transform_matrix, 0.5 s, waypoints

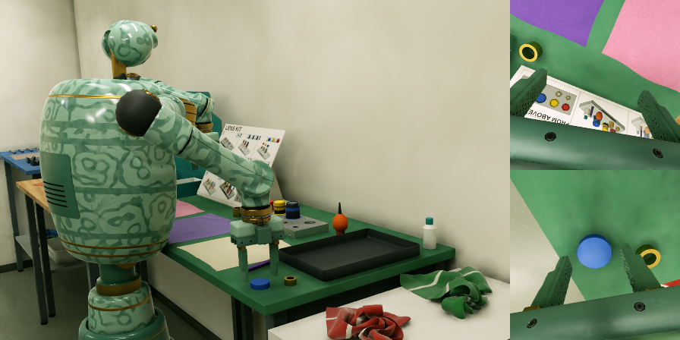R 56 -530 883, 0 0 -100, 93 -36 0, 59. L 430 108 1004, 1 -1 -100, 0 100 -1, 110. Base. Camera -801 -1448 1336, 67 72 -17, 72 -69 -5
right matrix: 0.363 0.932 0.000 0.056 0.932 -0.363 -0.003 -0.530 -0.002 0.001 -1.000 0.883; gripper: 0.059
left matrix: -1.000 0.001 0.007 0.430 0.001 1.000 -0.006 0.108 -0.007 -0.006 -1.000 1.004; gripper: 0.110
base: 0.000 0.000 0.000

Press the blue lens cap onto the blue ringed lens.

right matrix: 0.363 0.932 0.000 0.056 0.932 -0.363 -0.003 -0.530 -0.003 0.001 -1.000 0.863
left matrix: -1.000 0.001 0.007 0.431 0.001 1.000 -0.006 0.108 -0.007 -0.006 -1.000 1.004
